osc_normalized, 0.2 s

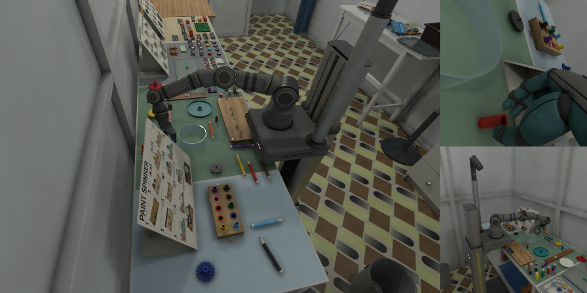R 572 -14 44, 20 13 -97, -54 84 0, 21, tips 13 23 104, 20 57 105, 6 57 105. Base. Camera 519 758 858, -16 -65 -74, -98 19 5

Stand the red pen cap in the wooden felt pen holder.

[0.000, 0.000, -0.026, 0.000, 0.000, 0.000, 0.67, 0.000, 0.008, 0.000, 0.000, -0.008, 0.000, 0.000, -0.009, 0.000, 0.000, 0.000, 0.000]
